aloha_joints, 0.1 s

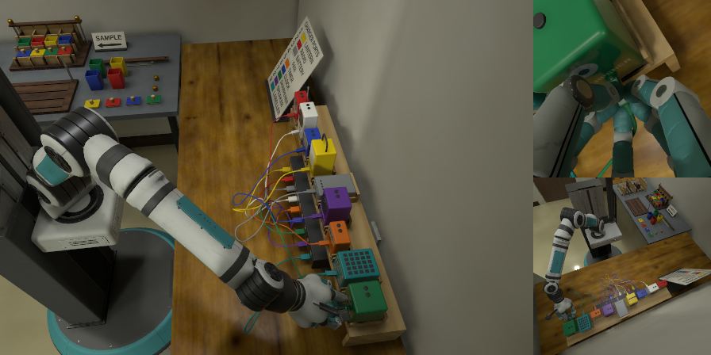R joints 39 36 83 -133 -36 -72, 703 -389 110, 68 0 -74, -74 0 -68, 11, tips 0 -10 146, 11 -1 146, 7 13 148, -9 13 148, -12 -1 146. Torso joints 471. Base. Camera 509 -632 906, 9 62 -78, 99 -13 1
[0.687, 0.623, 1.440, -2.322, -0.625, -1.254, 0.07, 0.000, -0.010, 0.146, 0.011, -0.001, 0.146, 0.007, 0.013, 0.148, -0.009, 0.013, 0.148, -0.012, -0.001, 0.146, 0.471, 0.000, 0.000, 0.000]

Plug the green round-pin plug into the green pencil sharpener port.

[0.696, 0.616, 1.475, -2.199, -0.602, -1.371, 0.00, 0.000, -0.005, 0.143, 0.004, -0.001, 0.142, 0.002, 0.002, 0.142, -0.002, 0.003, 0.142, -0.004, -0.002, 0.142, 0.470, 0.000, 0.000, 0.000]
